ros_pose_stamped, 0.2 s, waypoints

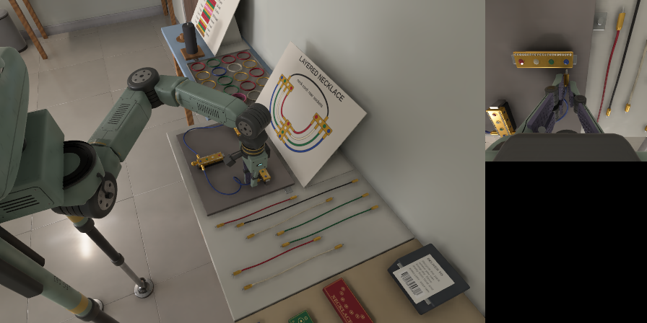R 653 15 846, 0 0 -100, 3 -100 0, 7. Base. Camera 441 -496 1593, 21 61 -77, 94 -35 -2
pose: {position: {x: 0.6534, y: 0.0150, z: 0.8461}, orientation: {x: 1.000, y: 0.016, z: 0.000, w: 0.000}}
gripper: {position: 0.0073}
base: {forward: 0.0000, left: 0.0000, turn_left: 0.000}

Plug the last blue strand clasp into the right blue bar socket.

pose: {position: {x: 0.6573, y: 0.0149, z: 0.8466}, orientation: {x: 1.000, y: 0.016, z: 0.000, w: 0.000}}
gripper: {position: 0.0000}
base: {forward: 0.0002, left: 0.0000, turn_left: 0.000}
